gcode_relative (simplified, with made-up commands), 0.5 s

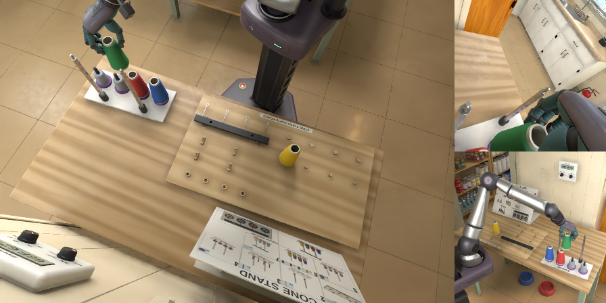R 564 -243 251, 0 0 -100, 89 -46 -1, 38, tips 15 20 124, 21 73 125, 4 72 125, -13 66 121, -28 69 109. Base. Camera 764 361 871, -27 -20 -94, -65 76 2

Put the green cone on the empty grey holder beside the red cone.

G91 G1 X10.5 Y-24.0 Z-50.2 A0.1 B-0.2 C-3.2 S22.6
M100 (index) -0.6 1.1 0.7
M100 (middle) 0.8 1.1 0.6
